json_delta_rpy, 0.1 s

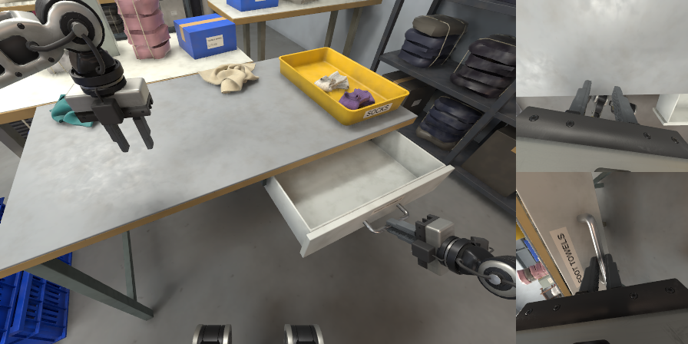R 385 -342 648, 74 36 -57, -52 -25 -82, 12. L 456 244 862, 0 0 -100, 19 -98 0, 36. Base. Head 0 49. Camera 119 0 1160, 66 0 -75, 0 -100 0

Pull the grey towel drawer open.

{"right": {"position": {"x": -2.0, "y": -1.7, "z": 0.0}, "grip": 0.00}}
